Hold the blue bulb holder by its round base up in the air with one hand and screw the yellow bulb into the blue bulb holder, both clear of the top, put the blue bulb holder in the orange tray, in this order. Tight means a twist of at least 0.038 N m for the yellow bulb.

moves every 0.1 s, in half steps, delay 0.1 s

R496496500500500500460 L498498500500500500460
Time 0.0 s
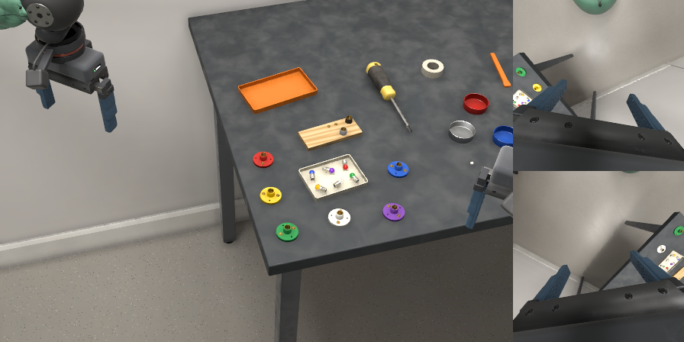C546 R585686397500600500411500545110e594651272 L430694464500600500411500545110e305654476

R496498502500504502460 L502500500500496500460
R495504510502508508460 L508504500500488500460
R493512524501516514460 L522510501500478500460
R492520540501524520470 L540518504500468500460
R487528555501528526500 L558528505500462500460
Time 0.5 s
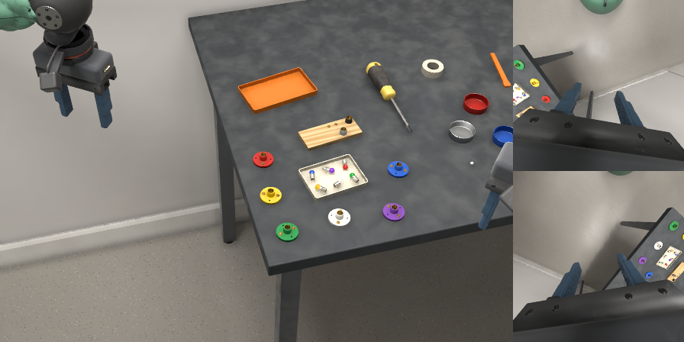C546 R584689402490600501417492555054e595651276 L435696465500600500405500532039e311655478

R484538569500530528500 L572534506500456498476
R481544581498532530500 L586540507500454498500
R479548587496532530500e507498589 L592542509502456500500e599510522
R476552597494532530500 L600546510502456500500e607514520
R478556603494530530500 L608548510502456498500e611522516
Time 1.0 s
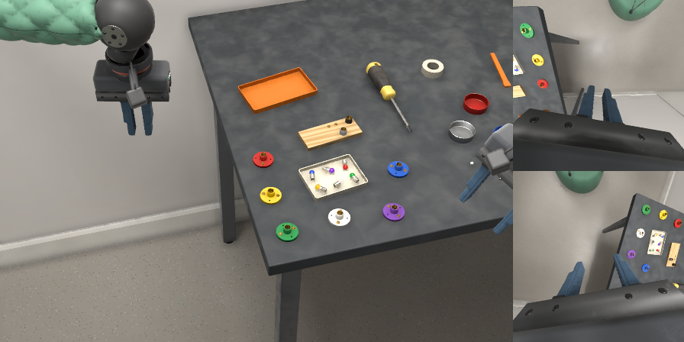C546 R580702423465594503440475576054e596651294 L458707468499600500400499492015e333657483

R476558607492530532500 L612554510500454498500e622526511
R476560607490530531500 L614552511500456498500
R476560609490528529500 L614552511500456498500
R476560609488528529500e483538625 L614554511502456498500
R474562607486526531500e476546631 L614554511502456498500
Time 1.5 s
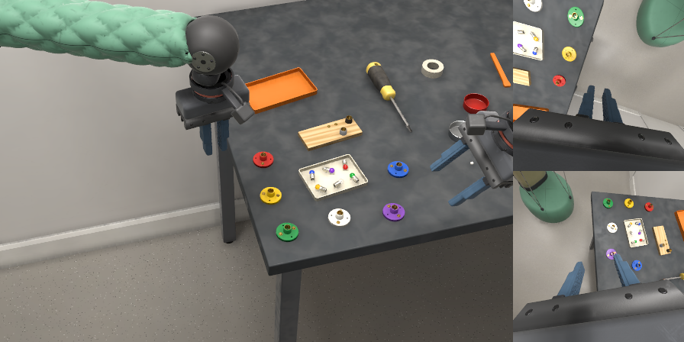C546 R574719452441581506470471591054e594658322 L489723472499600499412499453015e363664485

R476560603484526531500e470556631 L610554510502456498500
R476560601484526531500e462566630 L606554510502454498500e575524488
R479560595482524531500 L600552510502456498500
R479554585480522531500 L592544509502456498500
R480550577480520531500 L584544505500456498500
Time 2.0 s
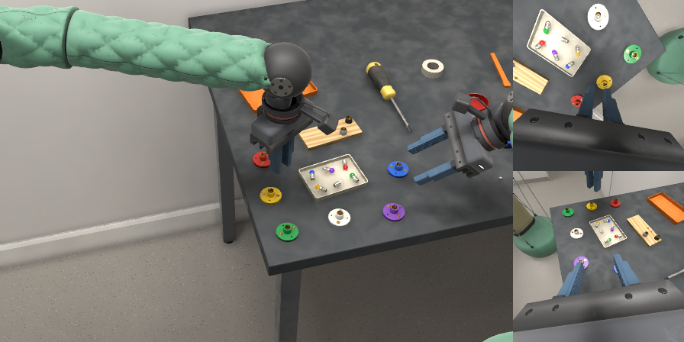C546 R569735478422562509498483599054e586672350 L516737475499600500437499422015e390670481

R482544563480518529500 L566538508500458498500
R485534545482514527500 L548530505502464498500
R490520527487512519500 L530520502502472498500
R493512516491508512500 L516510501500482498500
R496502508496504506500 L508500500500490498500
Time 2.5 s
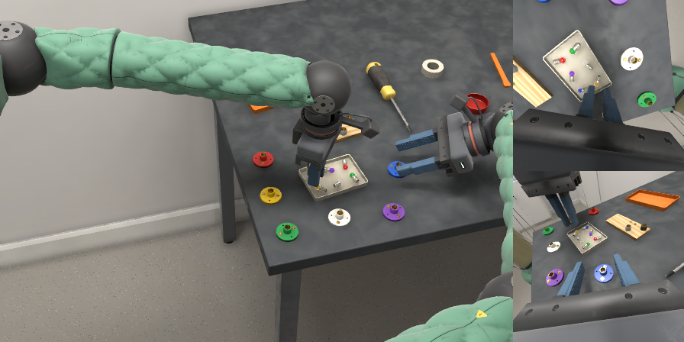C546 R567744489412547511512499599054e577684365 L528745476500600499463499407015e402676477

L500498500
L498498500
hold
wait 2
R496496498
R494492498 L494494498
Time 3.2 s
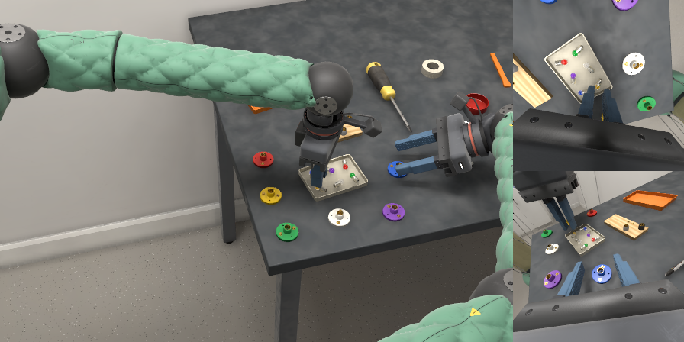C546 R566744490412546511512500599054e577685366 L529745477500600500464500407015e402676477

L494492498
hold
hold
hold
R496502498500500500496 L502506500500508500500
R496508498 L506512500500516500500
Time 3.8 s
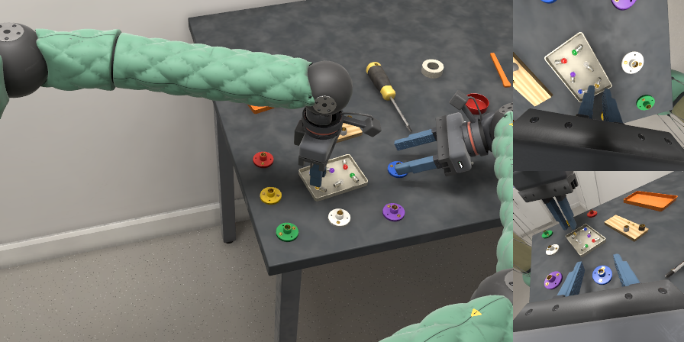C546 R566744489412546511512500599054e577685365 L529745476500600500464500407015e402676477

R496518498 L508514498500518500500
R496522498 L506510498502514500500
R496520498 L502506498502508500500
R496510498e476520537
R496504498500500500500e476516537
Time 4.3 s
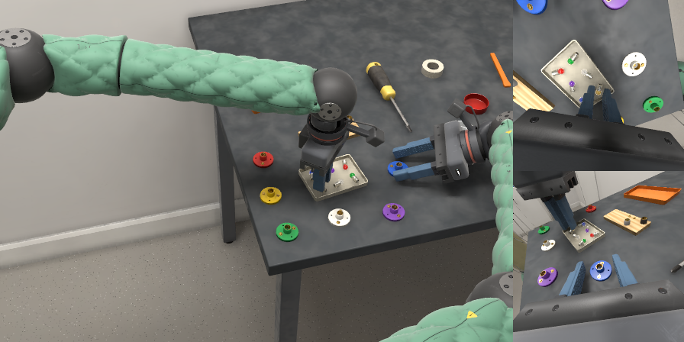C546 R566749489412545511512500599050e576687366 L531748477500600500453500412015e404678476

R496500498
R496500498 L496496500
hold
hold
hold
L500500500
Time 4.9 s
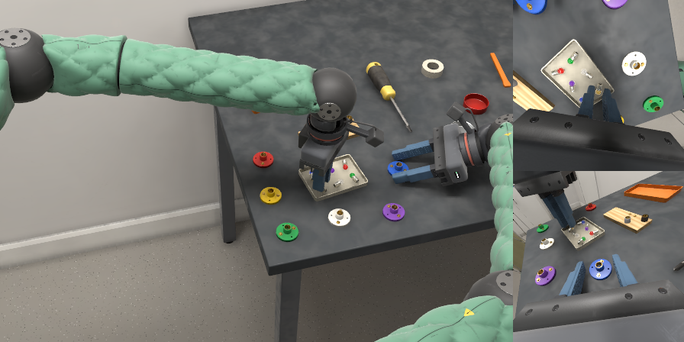C546 R566750489411545511512500599050e575687367 L530748477500600500453500412015e404678476

R498496498500500500460 L500506500
R498496498500500500460 L498510500498498500500
R498496498500500500460 L498510500
R498496498500500498461 L498508500500500500500
L498506498
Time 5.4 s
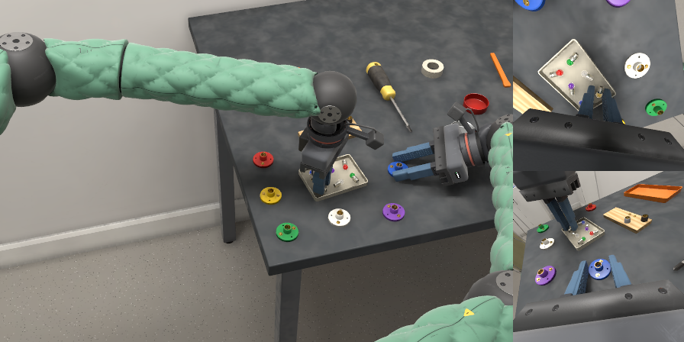C546 R566750489411545511512500599039e576687367 L531751477500600500454500411015e404679475

hold
R496496500500500500500
hold
hold
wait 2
L500498502
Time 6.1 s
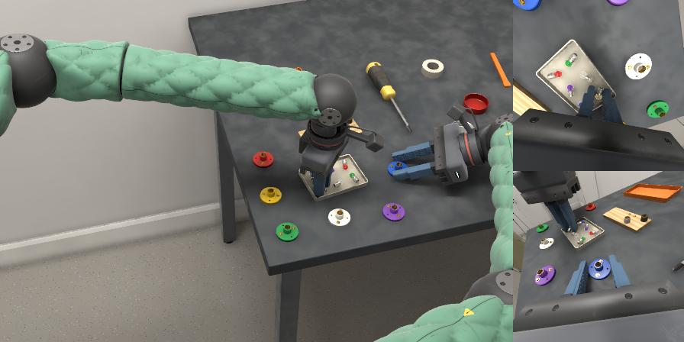C546 R566750489411545511512500599039e575687367 L531752477500600500454500411015e404680475

L504498506
L500496504
L496496500
L492496500
L492496500500500500493
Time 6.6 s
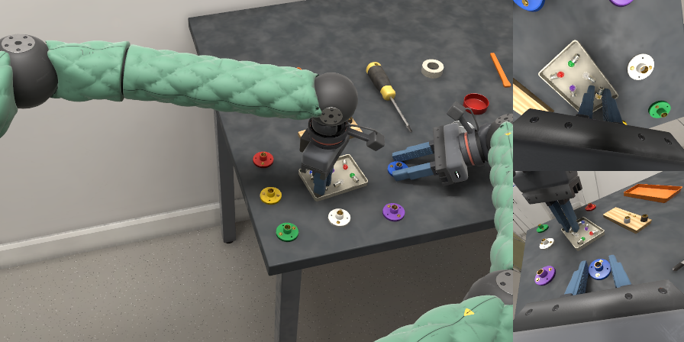C546 R566750489411545511512500599039e575687367 L531752478500600500454500411015e404680475

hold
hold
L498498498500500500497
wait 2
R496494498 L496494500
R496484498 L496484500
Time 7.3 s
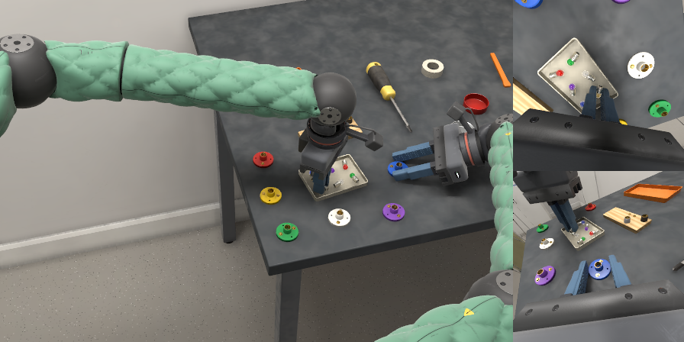C546 R566750489411545511512500599039e575687367 L530752478500600500454500411009e404680475

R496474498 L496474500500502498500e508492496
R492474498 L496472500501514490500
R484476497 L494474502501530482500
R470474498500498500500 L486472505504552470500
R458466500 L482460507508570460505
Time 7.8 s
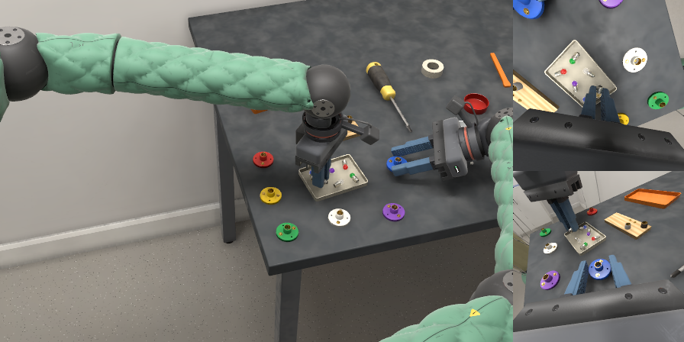C546 R564745489411545511512500599039e577684365 L530747478508600500441505419010e396678478

R440460499500496500500 L473448510517582453500e402522526
R432454498 L469442510523584449500e394520524
R422450498500496500500 L467436514531584448500
R418452497e495484510 L465436514537578448500
R410450501500498500500 L465432516547576447500
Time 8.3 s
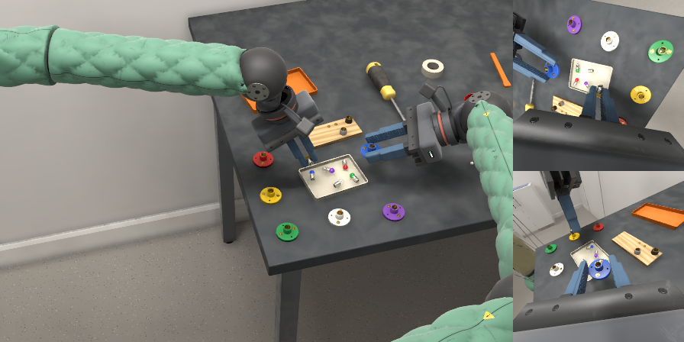C546 R547735489411546508509500600039e580678361 L523733481549587499414548483009e366682484

R408452499500496500500 L463434516553570447500
R406456499 L461440516559566445500
R410454499500498502500e491488520 L463440516563558446500
R414456499500498502500 L467446514569552446500e420536491
R420458499500496500500 L469452512571544448500e434518492
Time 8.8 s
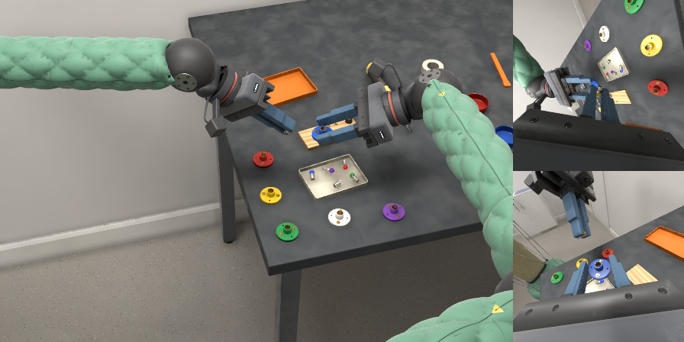C546 R523724489411545506507500600039e581671361 L514717485583556498456568559009e339690483

R434464498 L475458511567534454500e450516491
R448474497 L482470507558524459500e466520492
R460480498500498500500 L488478503552518465500
R468484498 L492484502546512471500
R478486499 L494488500537508476500
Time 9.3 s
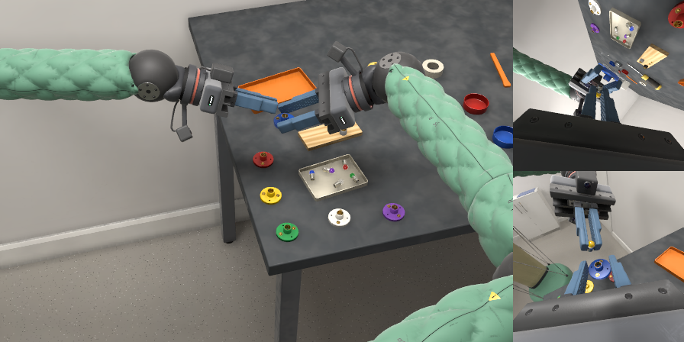C546 R509717488411546504504500600039e579668363 L508709488597524497496531595009e328693481

R482488497 L496490496533506478500e501564486
R482488497 L496492496529504480500e505594478
R486490499500498500500 L496494496527504482500e510606473
R490492499 L498494496521502485500
L500494496511500491500
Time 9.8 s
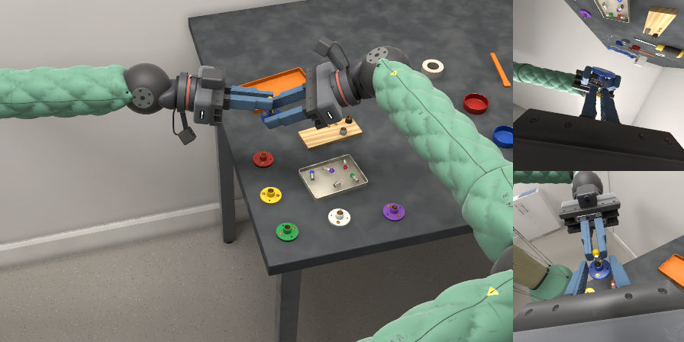C546 R504715488411546503503500600039e579667364 L507707489600507496504503600009e327708477

hold
L500496494502500500500
hold
hold
hold
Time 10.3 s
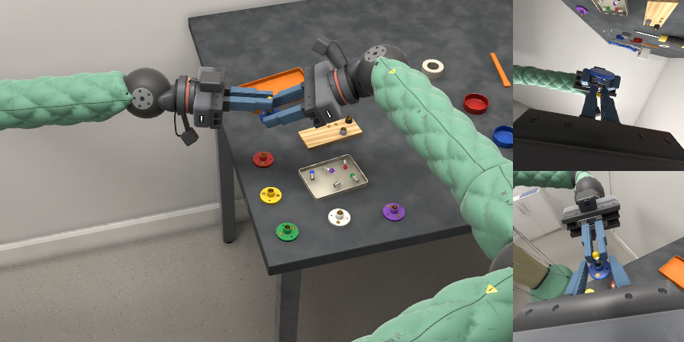C546 R504715488411545503503500600039e579667364 L507707489600505496504500600009e327711476

R500498498
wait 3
L498498494
L498502492
L500504492
L500504494
L500504496
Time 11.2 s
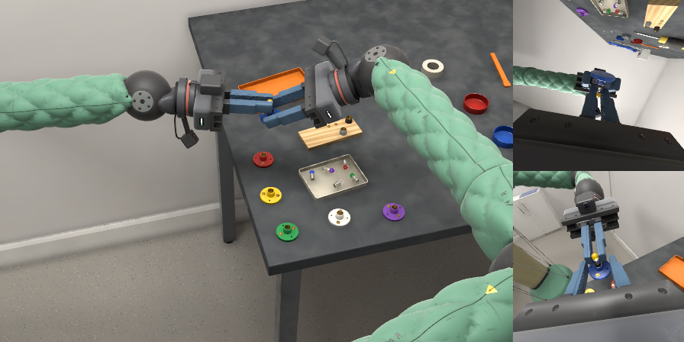C546 R504715488411545503503500600039e579667364 L507709488600505496504500600009e327712476

L500504496
hold
hold
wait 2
R500496498
hold
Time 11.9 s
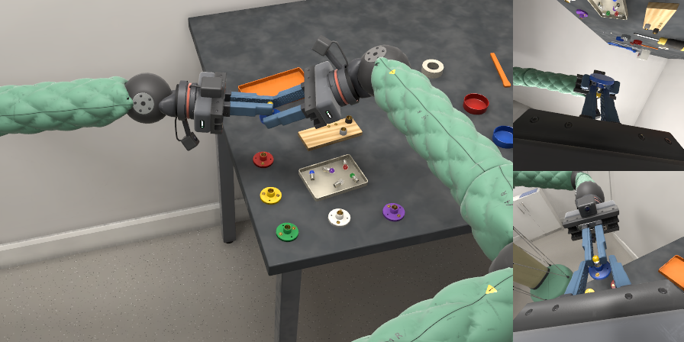C546 R504715488411546503503500600039e579667364 L508710488600505496504500600009e327713475

hold
L498496496500500500510
L498496496500500500507
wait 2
L496494496
L490490495
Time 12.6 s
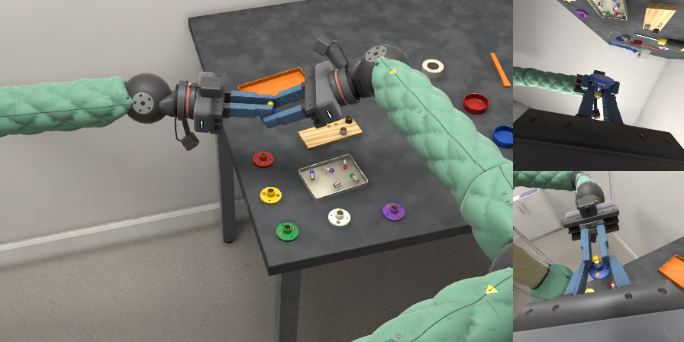C546 R504715488411545503503500600039e579667364 L507710488600505496504500600016e327714475

L488488495492498506500e500490504
L490488495477498517500e503466512
L496490496467496524500e509462515
L498492496458492528500e518494505
L498494498456488530500e524510501
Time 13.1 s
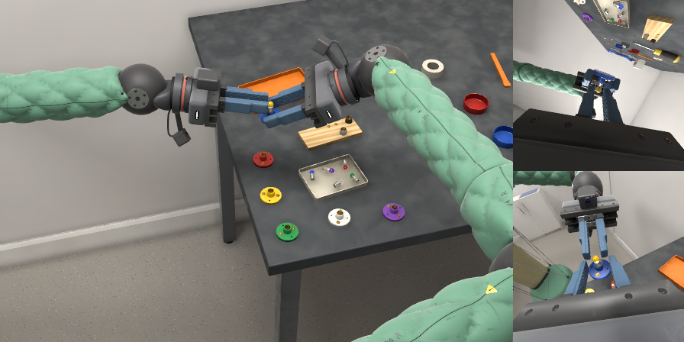C546 R504715488411546503503500600039e579667364 L505708488599516496501519598016e326706477

R500496498500502500500 L496496496454488531500
L498492496450484535500
R498496498502502500500 L498490498442476541500
R498498498502502500500 L498492498437468546500e547448521
R500498496500504500500 L498494496433460552500e557440521
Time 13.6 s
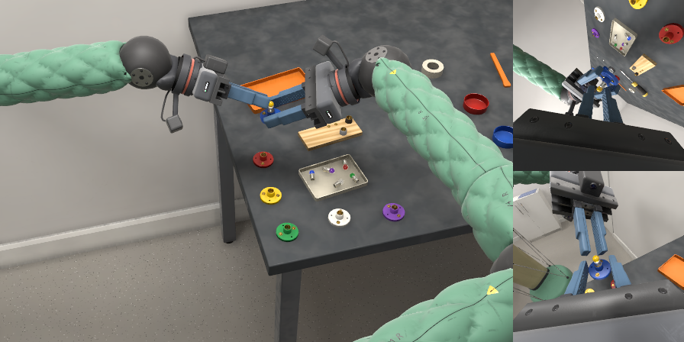C546 R504715489411545504505500600039e579667363 L505707488590544497473558577016e332698480

L500494496433452554500
R498496498500504500500 L502494498435440556500e581434519
R498498500500504500500 L502496498436430560500
R498496498500504500500 L502494498444422561500
L502494498453418559500e608434504
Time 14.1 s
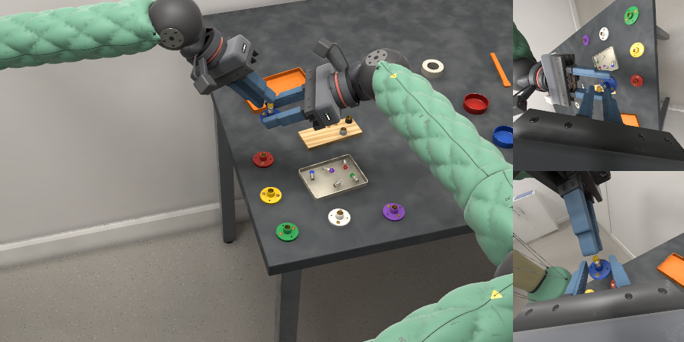C546 R505715488411545507508500600039e580667362 L505707488559581498419559508016e351680485

R498496498500502500500 L502496498463412558500
L502498498471408558500e613436494
L500500496481416551500
L500496498489426545500
L498498500496446532500
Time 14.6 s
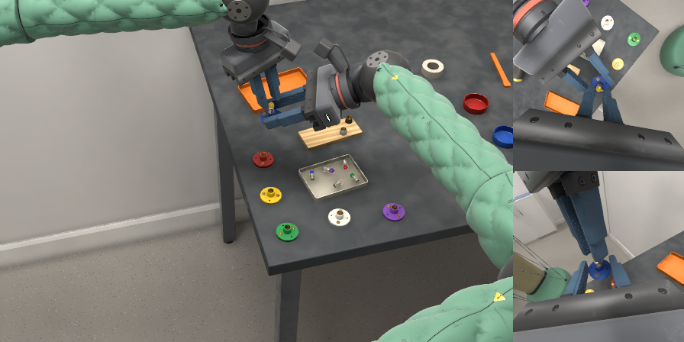C546 R505715488411545508509500600039e580667361 L506707488513599500427510432016e375664484

L498498498499466520500
L496498500501484510500
hold
R496498500
hold
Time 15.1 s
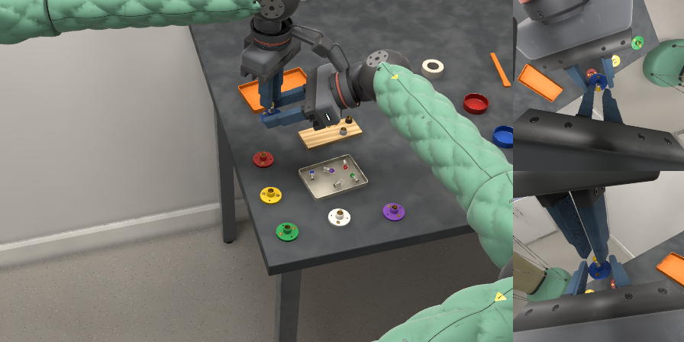C546 R505715488411545508509500600039e580667361 L506707488500600500444500417016e380662483

hold
R498496498
hold
R496494498 L498496498
hold
R496496500
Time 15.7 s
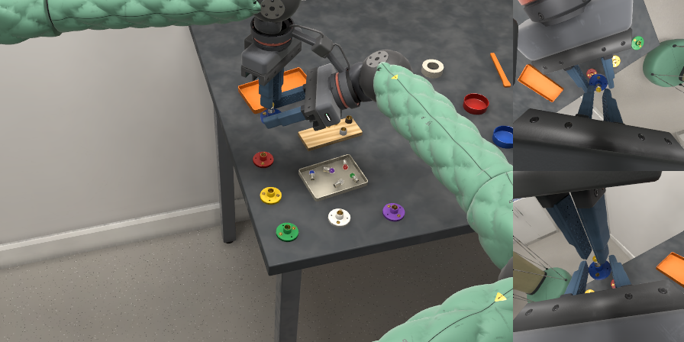C546 R505715488411545508509500600039e580667361 L507707488500600500443500418016e380662483

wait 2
L498502500
L498506498e514506497
Re491510518 L498508498
L498506498500500500497
hold
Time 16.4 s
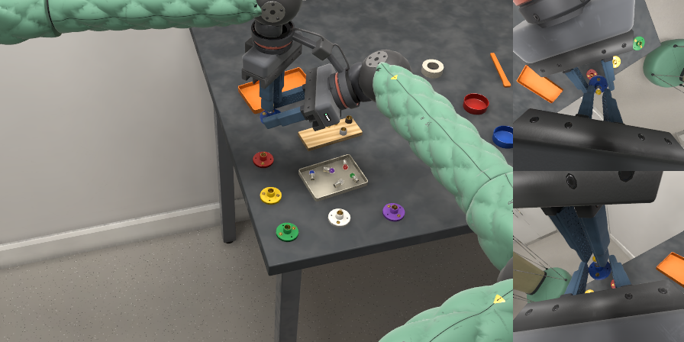C546 R505714488411545508509500600039e580666361 L507709488500600500443500418016e380661483

L496502498500500500497
hold
L496496500500500498497
hold
L496498500500506500500
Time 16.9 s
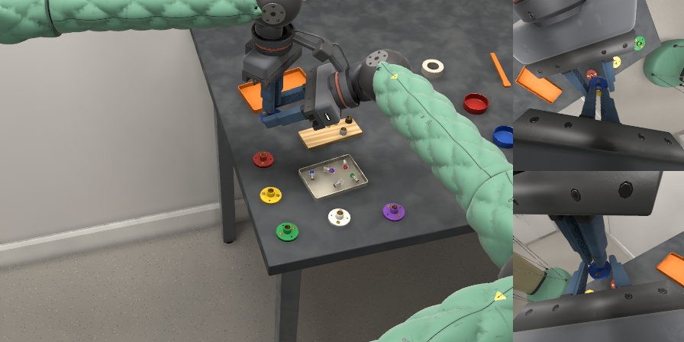C546 R504715488411545508509500600039e580667361 L507710488500600500443500418009e380662483

L498498498500544500500
L498500498500586500500
L498500500500606500500
L496500500500612500500e516510497
Re491510518 L496498500500614500500
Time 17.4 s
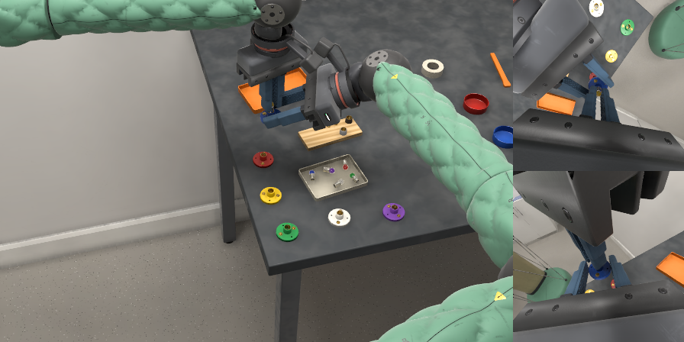C546 R505715488411545508509500600039e580667361 L507710488500600500411500455009e380663483

L498498500500612500500
L498494500500610500500
L498504498500614500500
L498500500500612500500
L498498500500612500500e516510497
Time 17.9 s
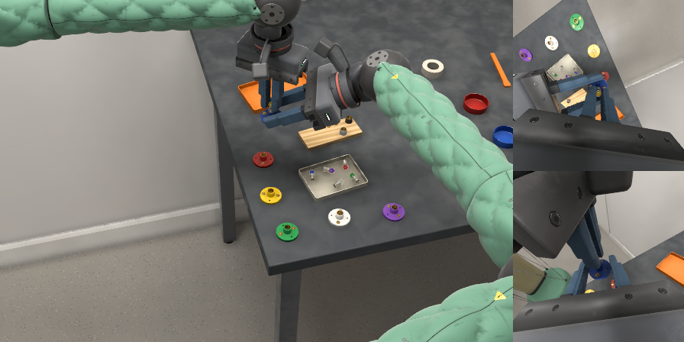C546 R505715488411545508509500600039e580666361 L507710488500600500421500562009e380664483

L498498500500612500500
L500498498500614498500
L500498498500612498500e514510499
L498498498500612500500
L498498498500614500500
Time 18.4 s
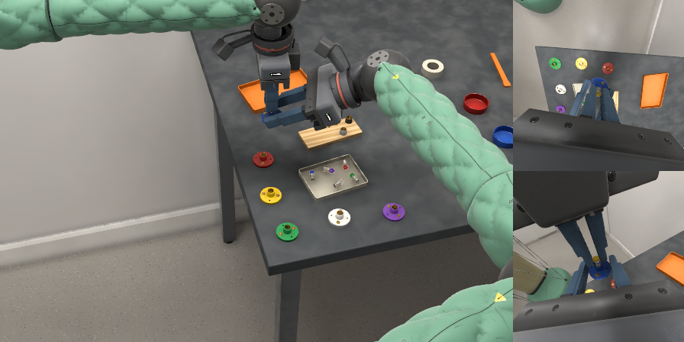C546 R505714488411545508509500600039e580665361 L507710488500600500511500599009e380663483

L500502496498612500500e514514495
L500498498498614500500
L500498496498612498500e512510499
L500494496500614498500
L496496496500610498500
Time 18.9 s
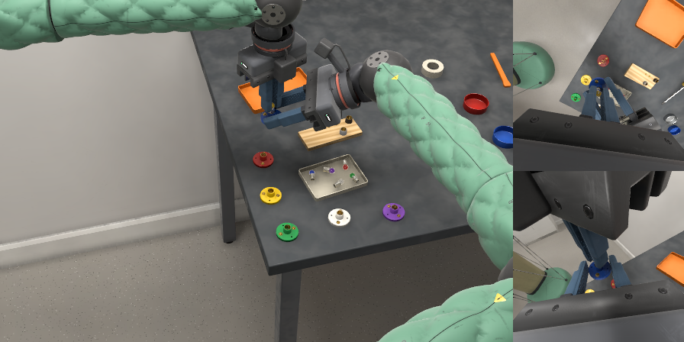C546 R505714488411545508509500600039e580665361 L507710488500600500590500543009e380664483

L498502496500614500500e512514497
L500498498498612500500
L500498496498612500500
Re491510520 L498496496498610500500e512508497
L496496496500608500500
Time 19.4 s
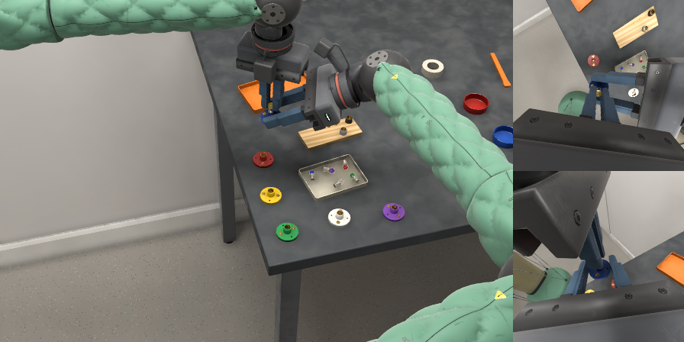C546 R505715488411545508509500600039e580666361 L507710488500600500583500444009e381665483

L496496496500598498504
L498496496498564498500e510508499
Re491516516 L498498498498526500500
Le512504497
L496502498
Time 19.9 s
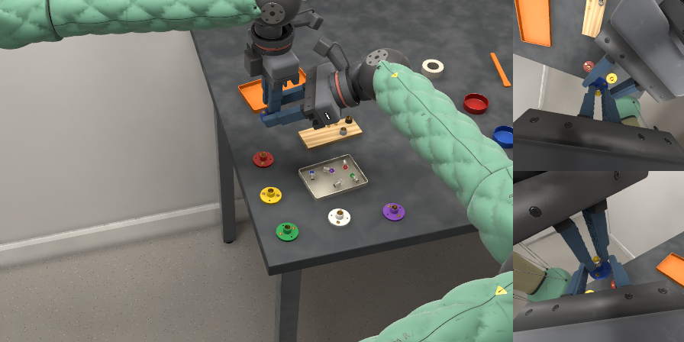C546 R504715488411545508509500600039e580667361 L507710488500600500538500408013e380665483

hold
hold
hold
hold
L498488500500456500505
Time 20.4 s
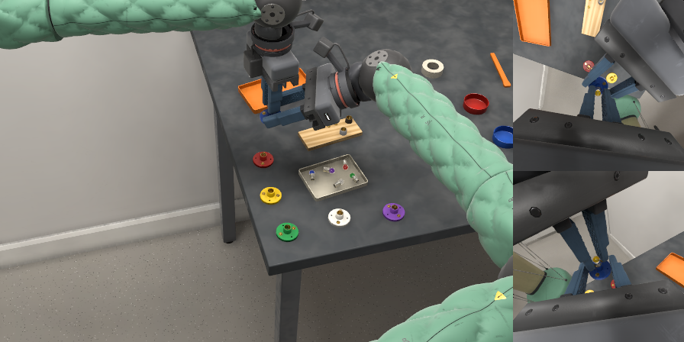C546 R504714488411545508509500600039e580666361 L507710488500600500539500408013e380664483

L498480500502410500500
L498482498502390500500e514502497
L496492498500388500500e514500497
L496496498500388500500e512504499
L498498500500390500500
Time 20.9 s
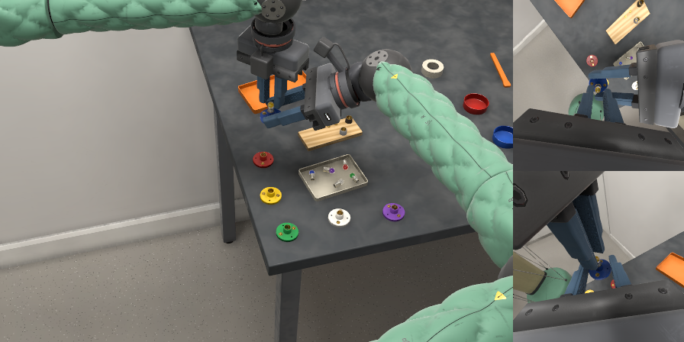C546 R505715488411545508509500600039e580667361 L507708488500600500594500466018e380663483

L498494498500388498500e512506497
L496502498500386500500
L498496500500388500500
L498494500500388500500e514502499
L496498498500388500500
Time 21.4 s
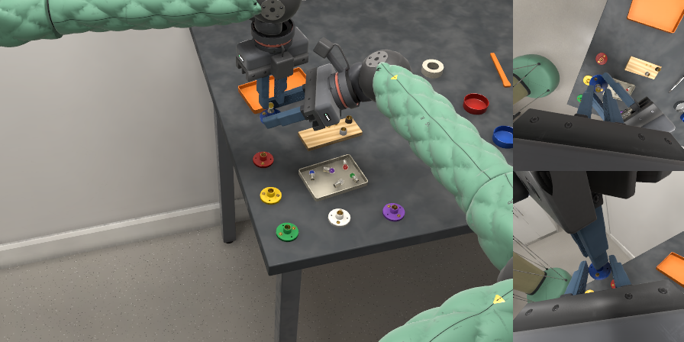C546 R505714488411545508509500600039e580667361 L507708488500600500578500562018e380663483

L496496498500388500500e512502497
L496500498500388500500
L498494502500388500500
L500492500500390500500e514504499
R496498498 L498498498500390500500e512504497
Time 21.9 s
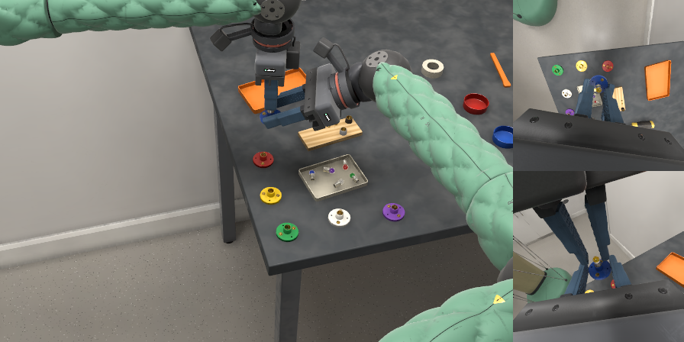C546 R505714488411545508509500600039e580667361 L507708488500600500488500599018e380663483

L496498498500388500500
L496502498500386500500
L498492500500386500500e512502499
L498496498500388500500e512500497
L496496498500390500500
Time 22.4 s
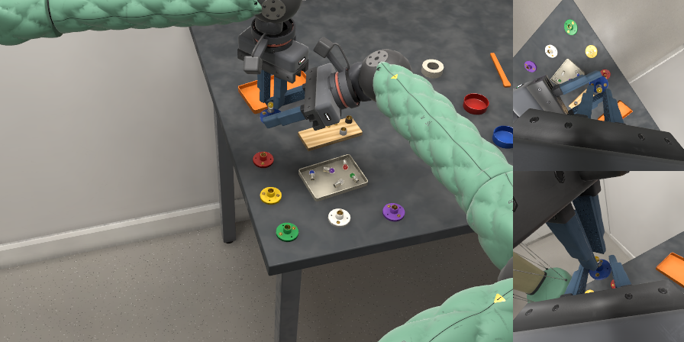C546 R505715488411545508509500600039e580667361 L507708488500600500414500550018e380662483

L496500498500390500500
L498496500502390498500e512502499
L496504498500388500497
L496506498500392500500
L496510500500400500496e512516499
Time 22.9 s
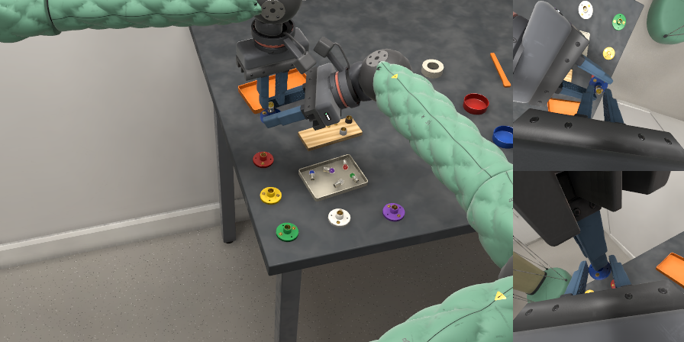C546 R504714488411545508509500600039e580667361 L507708488500600500416500446017e380662483

L498506500500432500497e512506497
hold
L498500498500494500497
hold
hold
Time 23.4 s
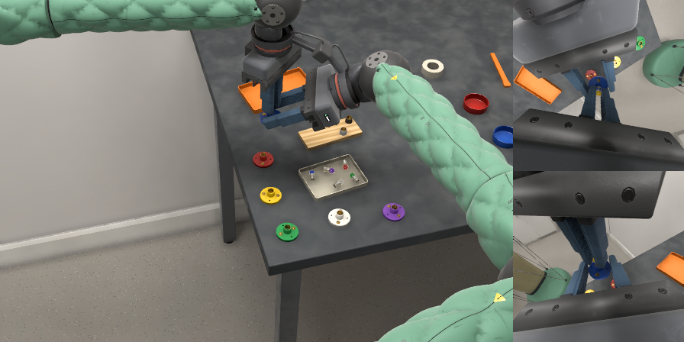C546 R505714488411545508509500600039e580667361 L507710488499600500444499417010e380661483

hold
L498496500500502498497
hold
hold
L498496498500544500500
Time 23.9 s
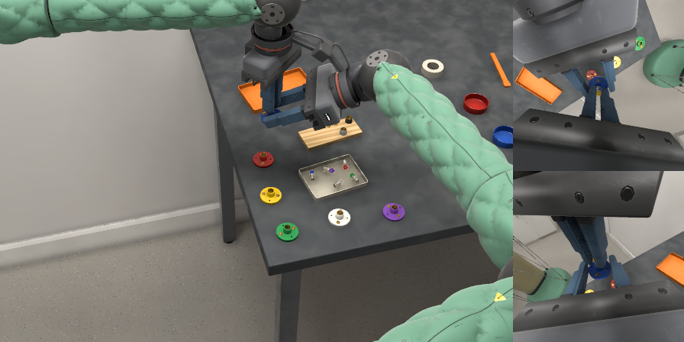C546 R505715488411545508509500600039e580667361 L507710488500600500443500418009e380662483

L498496498500590500500
L498496498500612500500e514510497
L498498500500612500500
L498496500500610498500e510512499
L498494500500614498500
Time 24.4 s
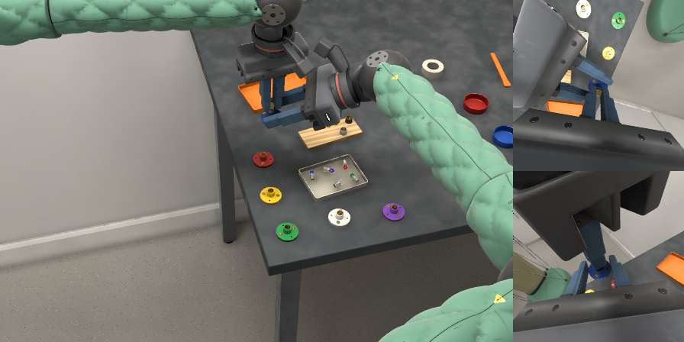C546 R505715488411545508509500600039e580667361 L507710488500600500401500485009e380663483

L496496498500612500500e512508497
Re491514518 L496500498500612500500
L500498500500612500500
L500492500500614500500
L496502498500610500500
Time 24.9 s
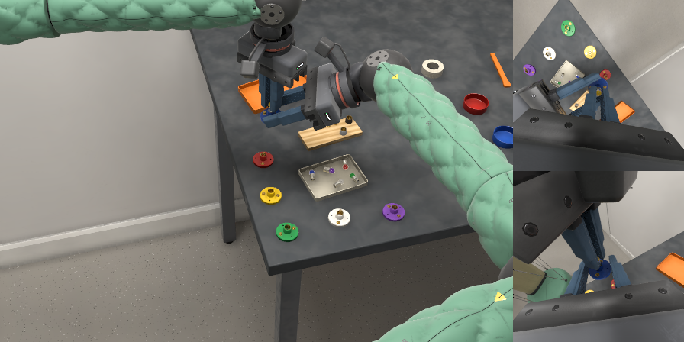C546 R505714488411545508509500600039e580666361 L507710488500600500436500577009e380662483

L498498498500612500500
L498498498500610500500e514510497
L500498498500612500500
L498496498500614500500e514506497
L498496498498612500500
